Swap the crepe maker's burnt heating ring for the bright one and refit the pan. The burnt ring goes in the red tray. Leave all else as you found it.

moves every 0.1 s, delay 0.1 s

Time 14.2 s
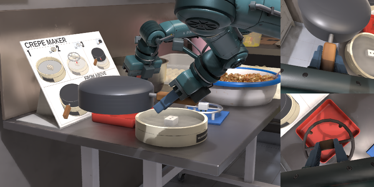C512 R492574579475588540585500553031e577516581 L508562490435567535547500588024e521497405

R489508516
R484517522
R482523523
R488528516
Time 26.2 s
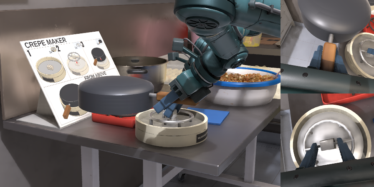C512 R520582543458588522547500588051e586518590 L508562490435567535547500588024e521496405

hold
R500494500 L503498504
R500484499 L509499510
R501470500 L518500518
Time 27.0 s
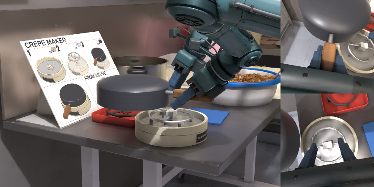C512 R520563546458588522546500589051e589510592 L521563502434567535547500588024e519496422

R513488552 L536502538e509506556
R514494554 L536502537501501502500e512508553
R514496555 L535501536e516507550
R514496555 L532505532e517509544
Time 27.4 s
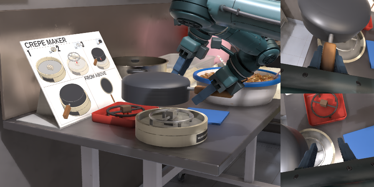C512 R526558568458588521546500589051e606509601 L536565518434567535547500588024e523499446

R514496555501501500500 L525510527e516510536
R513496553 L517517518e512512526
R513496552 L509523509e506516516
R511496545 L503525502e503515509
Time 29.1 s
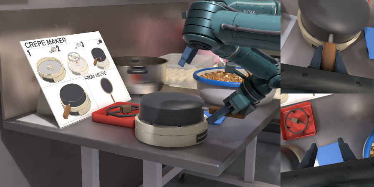C512 R535556604459588522547500588051e631512606 L546582528434567535547500588024e530512466

L500503499
L500503499
L500504500
L500504500
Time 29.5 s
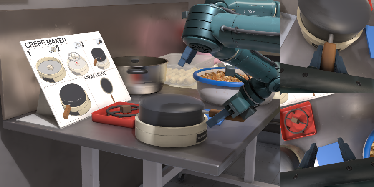C512 R535556604459588522547500588051e631512606 L546584528434567535547500588024e530513466

L500503500
L500503500
L500503500
L500502500e501499502
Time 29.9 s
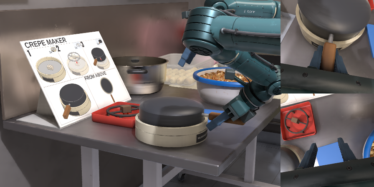C512 R535556604459588522547500588051e631512606 L546586528435567535547500588024e531515466

L500500500e501497502
Le501497502
hold
hold
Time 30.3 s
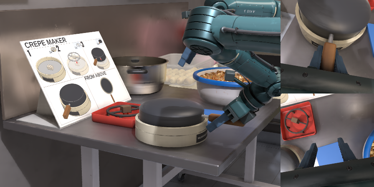C512 R535556604459588522547500588051e631511606 L546587528434567535547500588024e531515467

L500500500500500500526
hold
hold
hold
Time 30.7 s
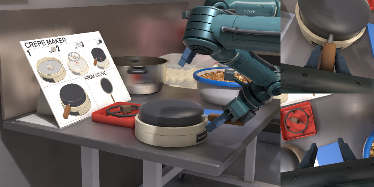C512 R535556604459588523547500588051e631511606 L545587528435567535547500588037e531514466

hold
hold
L501497500
L501490500499500499500
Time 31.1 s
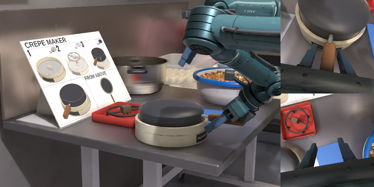C512 R535556604459588523547500588051e631511606 L545586528435567535547500588050e531514466

L502480499498500497500
L503470497497499495500
L508464495497499494500e495479489
L515462492496500492500e498476490
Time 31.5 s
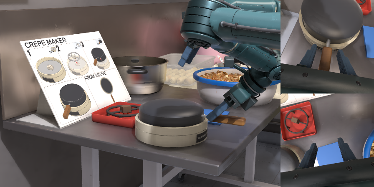C512 R535556604459588523547500588051e631511606 L547576528438571533547500588050e529510464

L520463490495500492500
L520466489496500493500
L517473491497500494500
L512481493497500495500
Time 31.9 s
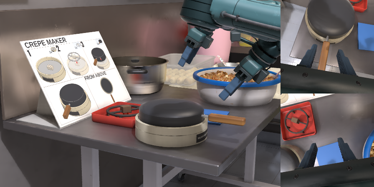C512 R535555604458588522547500588051e631512606 L555561523446579529547500588050e529502460

L507488496
hold
hold
hold
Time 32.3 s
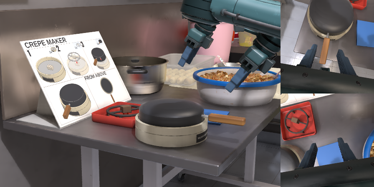C512 R535556604459588523547500588051e631512606 L557557522449582527547500588050e529499459

hold
hold
L500501500
hold
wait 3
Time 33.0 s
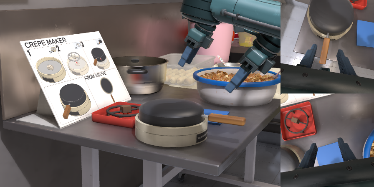C512 R535556604459588523547500588051e631512606 L557557522449582527547500588050e529500460

hold
hold
hold
hold
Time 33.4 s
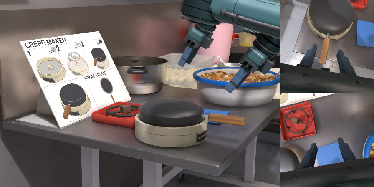C512 R535556604459588523547500588051e631512606 L557557522449582527547500588050e529500460

hold
hold
hold
hold
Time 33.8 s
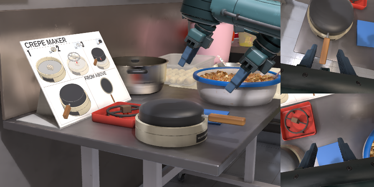C512 R535556604459588523547500588051e631512606 L557557522449582527547500588050e529500460

done
